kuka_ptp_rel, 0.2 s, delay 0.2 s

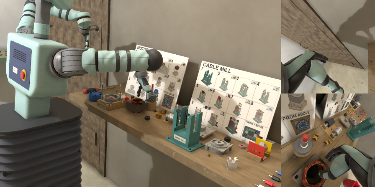R joints 88 54 -83 101 -131 110 -62, 490 -168 84, -1 39 -92, 2 -92 -39, 38, tips 13 14 104, 18 65 106, 3 65 105. L joints 131 84 -116 114 -133 105 -107, 484 351 262, 0 0 -100, -56 -83 0, 81, tips 13 10 103, 18 -89 104, 3 -90 105. Torso joints 251. Base. Camera -538 -1286 612, 64 70 -32, 75 -66 6

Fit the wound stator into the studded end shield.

R: PTP_REL {A1 -1.07, A2 -0.56, A3 -0.24, A4 -0.46, A5 -0.57, A6 -0.98, A7 0.55}
